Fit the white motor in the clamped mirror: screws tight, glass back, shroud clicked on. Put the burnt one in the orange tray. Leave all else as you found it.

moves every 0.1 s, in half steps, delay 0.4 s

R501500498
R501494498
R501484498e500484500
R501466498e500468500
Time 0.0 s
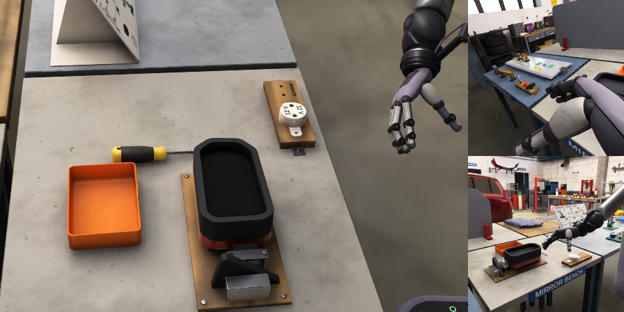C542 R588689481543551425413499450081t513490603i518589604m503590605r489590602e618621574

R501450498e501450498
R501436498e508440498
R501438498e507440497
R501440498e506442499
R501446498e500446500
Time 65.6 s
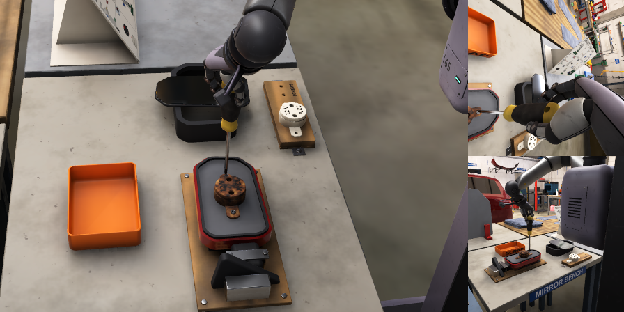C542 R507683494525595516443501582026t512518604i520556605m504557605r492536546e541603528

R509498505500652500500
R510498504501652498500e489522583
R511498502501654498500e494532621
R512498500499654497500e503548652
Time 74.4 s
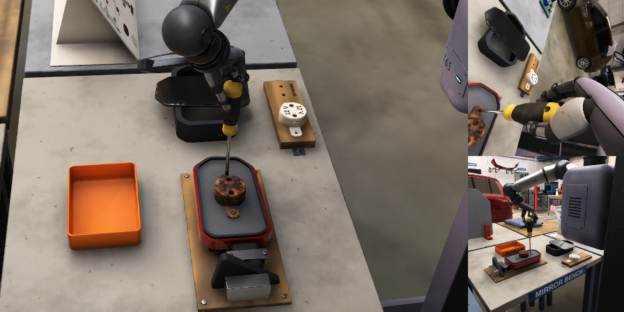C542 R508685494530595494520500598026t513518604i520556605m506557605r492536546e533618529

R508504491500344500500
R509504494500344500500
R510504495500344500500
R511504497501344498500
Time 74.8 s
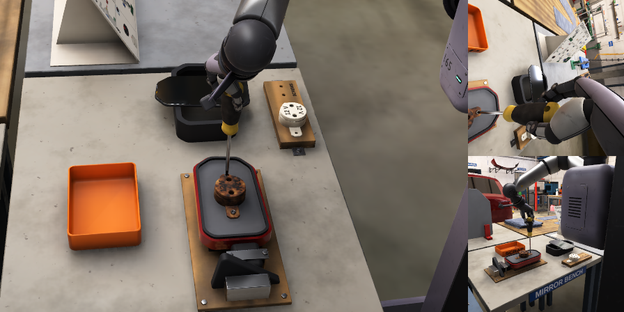C542 R507685494524595520437499578026t513518604i520556605m506557605r492536546e539607526

R513504498501344498500
R513504501500344500500
R513498501499370502500
R512488500499418502500
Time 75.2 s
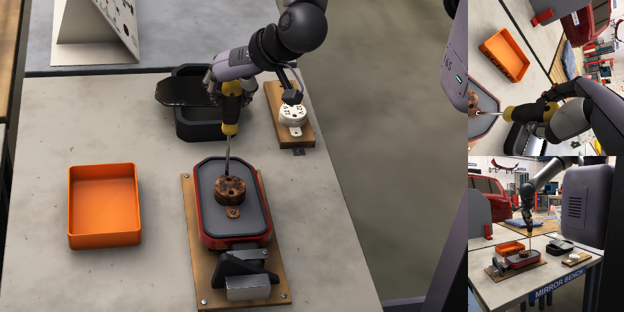C542 R507685493499595531400499500026t513518604i520556605m506557605r492536546e543600539

R504482498499488502500
R497484493500562500500
R494490491500616500500
R493496493500642500500
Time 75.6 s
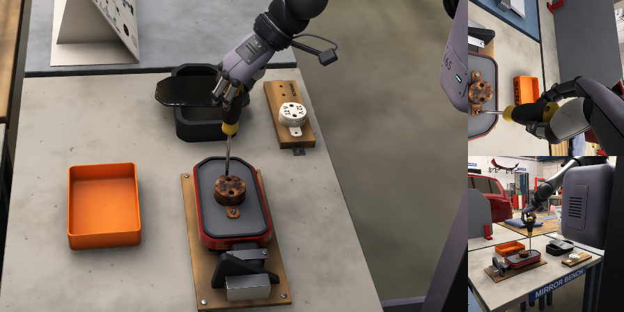C542 R508685494477595521432500427026t513518604i520556605m506557605r492536546e550600560

R493498496502650501500
R493498500502652501500
R496498502502654501500
R498498503501654503500
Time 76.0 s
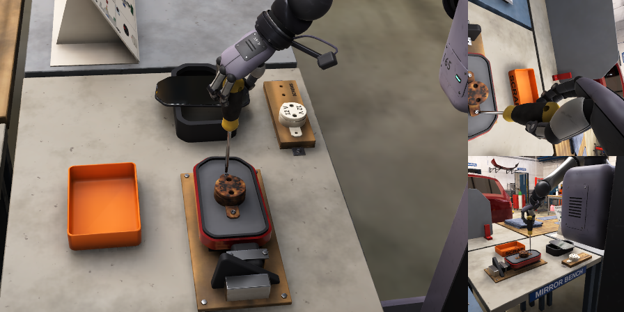C542 R508683493486595527411500453026t514518604i520556605m506557605r492536546e550598556

R500498504502652501500
R499498506500652500500
R500498507500652500500
R502498508500652500500
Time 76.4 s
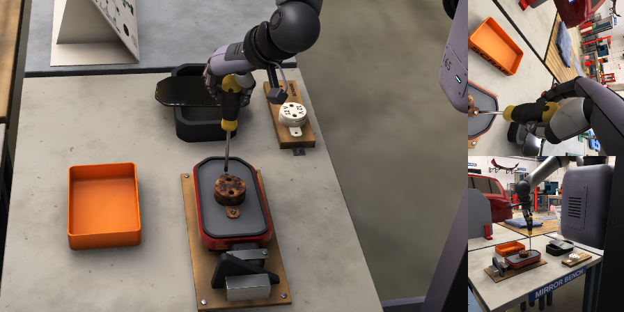C542 R507683494512595529408500539026t514518604i520556605m506557605r492536546e545598534

R504498509500652500500
R506498509500652500500
R507498507501652498500
R509498505501652498500
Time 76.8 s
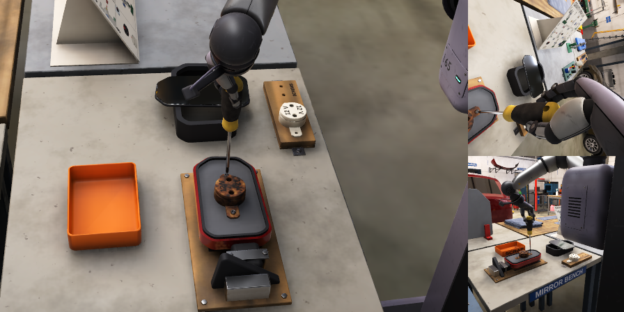C542 R507683494530595509473500596026t514518604i520556605m506557605r492536546e540606524

R510498504501652498500e491526607
R511498502500654500500e498538644
R513498501500654500500e510554671
R512496500500654500500t501527491m499487494e528558672
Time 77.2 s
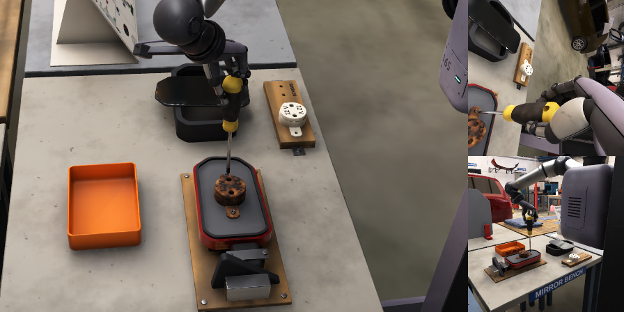C542 R508683495526595482557500582026t514518604i520556605m506557605r492536546e536613527

R511494497500654500500e550538660
R509492494498654499500
R510492492497628501500
R508494491496580500500
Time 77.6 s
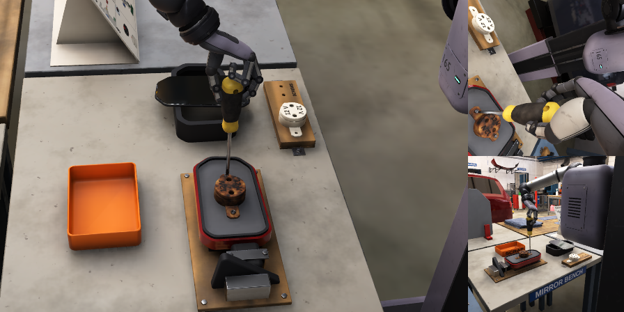C542 R509683495502595469600500508026t514518604i520556605m506557605r492536546e535618547

hold
hold
hold
hold
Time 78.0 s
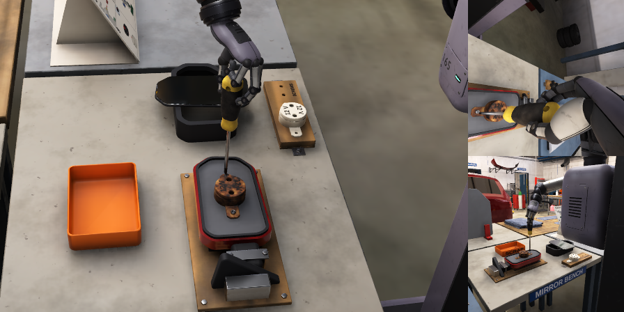C542 R509683495479595477574500432026t513518604i520556605m505557605r492536546e544622571

R501510498503500499500
R501520498506492499500
R498520499507450500500
R496512502504402500500
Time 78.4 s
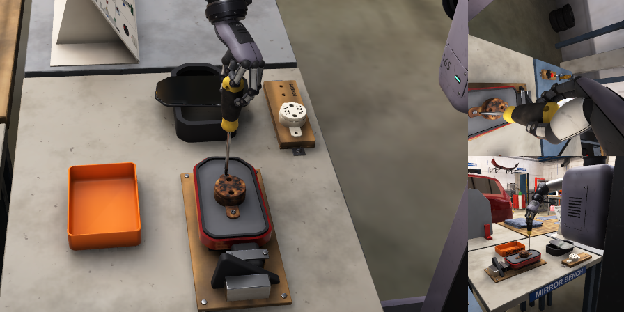C542 R509683494477595478567499426026t513518604i520556605m505557605r492536546e546622574

R495510504503366499500
R492510502501350498500
R493510500501346498500
R494510499501344498500
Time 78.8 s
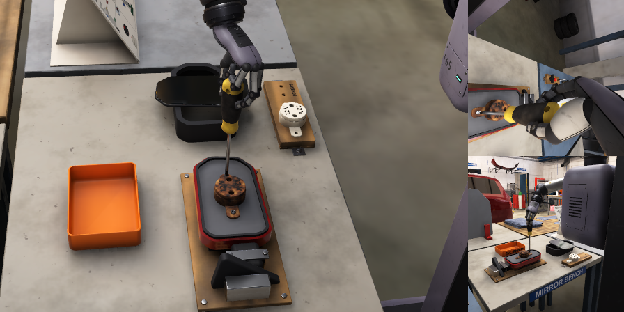C542 R509684494480595478577501436026t512518604i520556605m505557604r492536546e545622572

R493510496501344498500
R494510494503344499500t504528491i498487496m500488496e487478379
R494510491503344499500e506448384
R495508492503344499500e523424397
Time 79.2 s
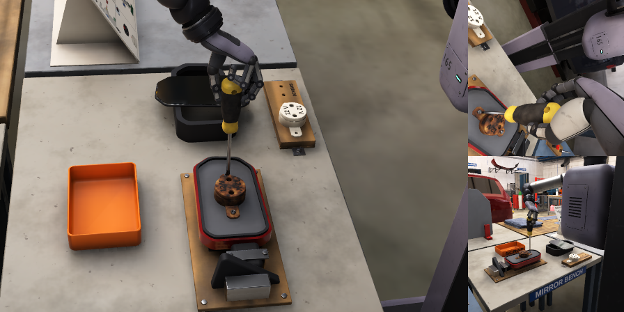C542 R509684495503596471599501514026t512517604i520555605m505556604r492536546e535625555

R495508492503344499500e533420419
R497510493503344499500e534430453
R499510494503344499500e531440484
R501510494503344499500
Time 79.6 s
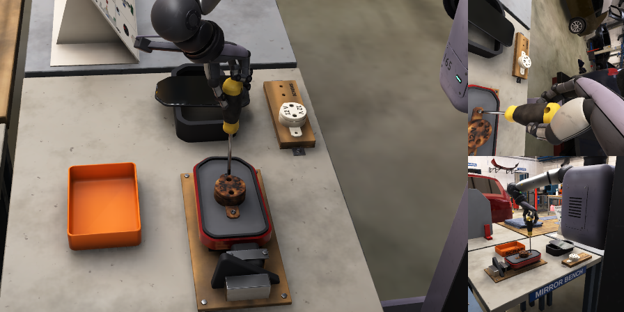C542 R508684495524596484551501586026t511517604i520555605m506556604r492536546e532622536

R502510492501344498500
R505510491501344498500
R507508493501344498500t506528491
R509508494501344498500
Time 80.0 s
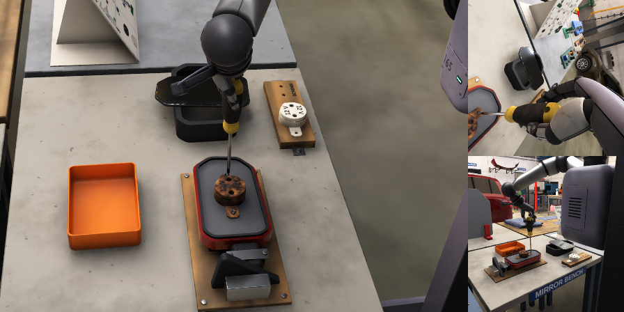C542 R507684494527596510466500594026t512517604i520555605m506556604r492536546e537610526

R512510496501344498500
R513510498501344498500
R513510501501344498500
R512506503500352500500
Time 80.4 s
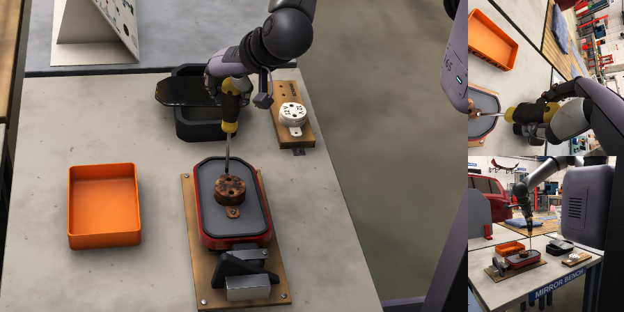C542 R507684494509596528405500533026t512517604i520555605m506556604r492536546e542602534

R509486501500394500500
R506466499499442502500
R502464497
R503472495
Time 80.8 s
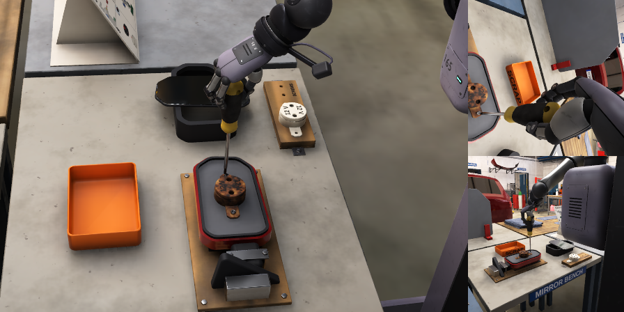C542 R508684493485596526415501447026t513517604i520555605m506556604r492536546e547600553

R504488498500498500500
hold
Rt501528491i498486495m499488495
hold
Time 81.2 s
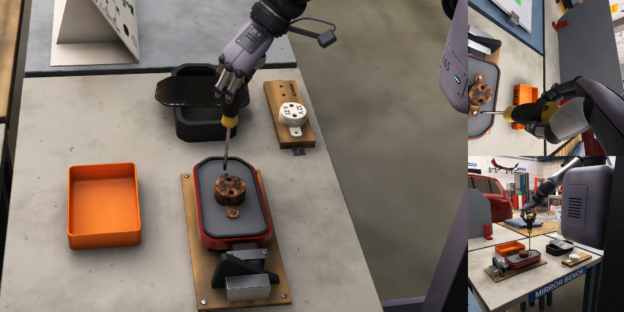C542 R508680493477596518439500421026t515517604i520556605m506556605r492536546e554599564

R498490496502526501500
R495476492502574501500e488476443
R494470487502618501500e482462395
R496478479500644500500
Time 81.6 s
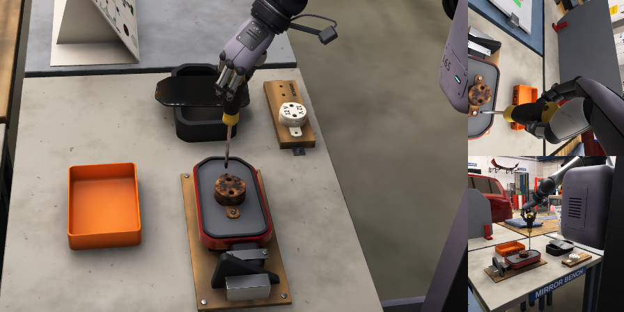C542 R508679493477596518439500421026t514517604i520556605m506556605r492536546e555598564

R497488475501652503500
R498496473501654503500
R500498477501652503500
R502500478501652503500
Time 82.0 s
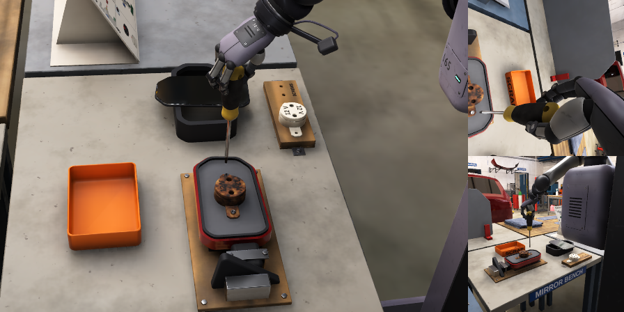C542 R508676493487595527412501453026t513517604i520556605m505556605r492536546e553595557

R503500480500652500500
R505500480500652500500
R505498480500652500500
R507498481502652501500
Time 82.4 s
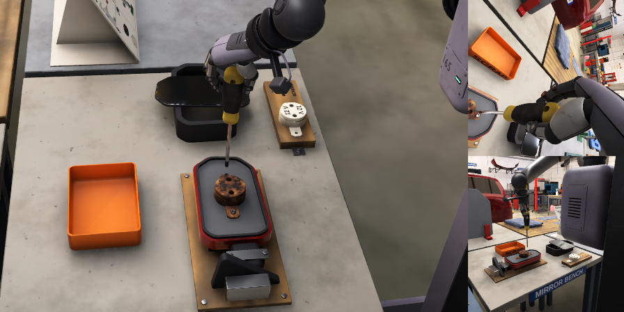C542 R508675489512596527408500539026t513517604i520555605m505556605r492536546e549593531

R509498482502652501500
R509498482500652500500
R512498481499652502500
R513498480500652500500e468532567
